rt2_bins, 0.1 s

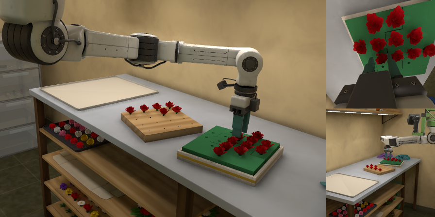R 873 -226 75, 0 0 -100, -98 -19 0, 38. Base. Camera 9 -755 484, 66 67 -33, 73 -69 4

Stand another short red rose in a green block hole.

0 127 142 131 128 128 123 151 128 128 128
